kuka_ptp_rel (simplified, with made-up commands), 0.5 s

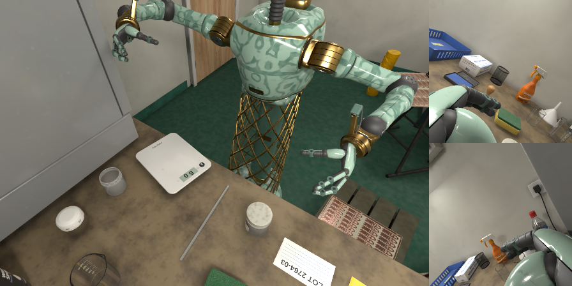R joints 149 77 43 97 -15 -38 21, 432 -198 351, 5 98 -20, 100 -5 1, 81, tips 13 -10 103, 18 89 104, 3 90 105. L joints 124 114 48 124 -106 -12 84, 407 290 177, 58 -78 -24, -79 -61 8, 81, tips 13 10 103, 18 -89 104, 3 -89 105. Torso joints 694. Camera 795 304 607, -55 -41 -72, -58 81 -2

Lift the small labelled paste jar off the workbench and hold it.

R: PTP_REL {A1 1.08, A2 0.14, A3 -0.80, A4 0.26, A5 -0.11, A6 -0.06, A7 0.25}
L: PTP_REL {A1 -22.38, A2 -36.93, A3 -18.50, A4 -30.70, A5 8.45, A6 50.01, A7 4.03}
